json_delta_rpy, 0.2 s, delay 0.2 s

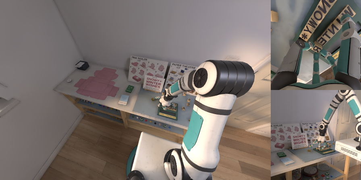R 505 80 54, 14 -2 -99, -95 28 -14, 25, tips 0 -20 147, 96 -31 142, 12 18 147, -11 17 146, -96 -31 142. Base. Camera 15 210 828, 59 19 -78, 30 -95 0

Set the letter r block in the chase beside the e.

{"arm": {"position": {"x": -2.0, "y": 0.1, "z": -1.4}, "rotation": {"roll": -0.5, "pitch": -0.1, "yaw": 0.0}, "grip": 0.10, "middle": {"middle_x": 0.1, "middle_y": 1.8, "middle_z": 0.2}}}
